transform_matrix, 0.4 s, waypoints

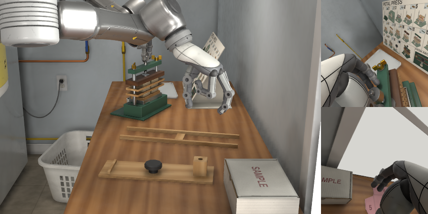R 703 -296 301, 0 0 -100, 86 -51 0, 66, tips 12 10 134, 26 92 136, 7 92 135, -11 44 71. L 550 560 235, 1 0 -100, -15 -99 0, 39, tips 14 -23 134, 25 -78 136, 7 -78 135, -11 -43 71. Base. Camera 584 -1365 639, 1 95 -31, 100 -1 0
right matrix: 0.509 0.861 0.000 0.703 0.861 -0.509 -0.002 -0.296 -0.001 0.001 -1.000 0.301; gripper: 0.066; thumb: 0.012 0.010 0.134; index: 0.026 0.092 0.136; middle: 0.007 0.092 0.135; ring: -0.011 0.044 0.071
left matrix: 0.989 -0.149 0.014 0.550 -0.149 -0.989 -0.002 0.560 0.014 0.000 -1.000 0.235; gripper: 0.039; thumb: 0.014 -0.023 0.134; index: 0.025 -0.078 0.136; middle: 0.007 -0.078 0.135; ring: -0.011 -0.043 0.071
base: 0.000 0.000 0.000

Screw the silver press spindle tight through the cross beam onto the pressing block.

right matrix: 0.508 0.861 0.000 0.702 0.861 -0.508 -0.001 -0.296 -0.001 0.001 -1.000 0.302
left matrix: 0.999 -0.034 -0.002 0.548 -0.034 -0.999 0.004 0.559 -0.002 -0.004 -1.000 0.236; thumb: 0.014 -0.022 0.134; middle: 0.007 -0.079 0.135
